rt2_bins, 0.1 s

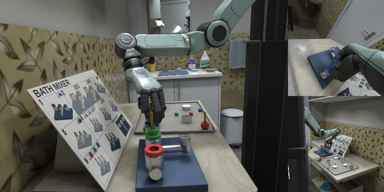R 611 -245 119, 0 0 -100, 39 92 0, 30, tips 20 32 149, 31 80 150, 8 81 150, -13 49 80. Base. Camera 1104 140 337, -75 -62 -23, -63 78 -7

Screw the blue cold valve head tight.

0 128 128 128 129 127 143 196 128 127 128 128 130 128 128 130 128 128 128 128 128 128 128
